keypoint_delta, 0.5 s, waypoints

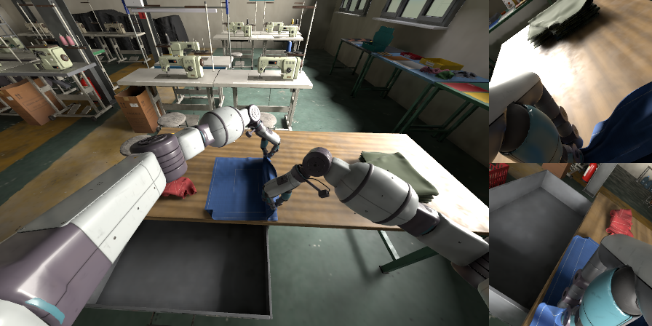R 120 587 348, 1 100 -1, -100 1 0, 0, tips 20 50 153, 31 62 155, 8 61 154. L 133 597 663, 0 100 0, -100 0 2, 0, tips 22 -46 154, 30 -62 155, 11 -61 155. Base. Head 0 45. Camera 1471, 0 71 71, 100 0 0

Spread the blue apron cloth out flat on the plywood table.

R471525499501499501501499500t506536483i497474487m499487493 L478518501500501502500501501t504460481i498526488m496513493 B500500500
